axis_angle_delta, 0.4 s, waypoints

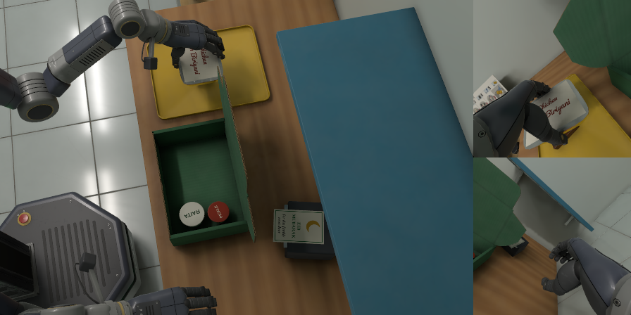R 479 -333 258, 42 -2 -91, 91 -4 42, 46, tips 15 19 124, 21 79 125, 4 81 125, -12 83 122, -27 84 109. L 613 254 111, 13 -1 -99, -99 5 -13, 96, tips 15 7 123, 21 -107 123, 4 -104 125, -12 -105 121, -28 -102 103. Base. Camera 543 -450 1258, 8 35 -93, 97 -25 -1

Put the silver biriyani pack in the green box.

right gripper: 5.4; thumb: 0.0 -0.6 0.0; index: 0.0 0.3 0.0; middle: 0.0 0.2 0.0; ring: 0.0 0.0 0.0; little: 0.0 0.1 0.0
left position: -6.2 -4.4 2.5; rotation: -0.23 0.94 -0.24 0.4; gripper: 8.3; thumb: -0.1 -1.5 0.2; index: 0.0 1.2 0.3; middle: 0.0 0.2 0.0; ring: 0.0 0.4 0.1; little: 0.0 0.0 0.0
base: 0.0 0.0 0.0
